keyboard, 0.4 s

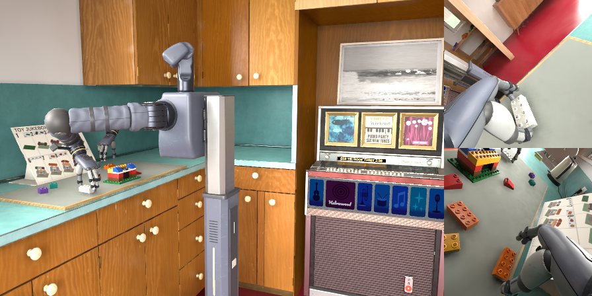R -624 345 2153, 0 100 0, -32 0 -95, 85, tips 15 -3 124, 24 97 126, 6 97 125, -10 40 66, -22 39 60. L -562 376 1611, 0 100 0, -84 1 54, 70, tips 15 -7 125, 24 -101 126, 6 -83 126, -10 -40 66, -22 -39 60. Base. Camera 413, 0 13 99, 100 1 0

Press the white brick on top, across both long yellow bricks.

R> x1 L> d3 r38 w10 q4 x25 thumb 1 -21 -3 index -1 12 3 middle 0 13 -2 ring 0 0 -5 little 1 0 -4
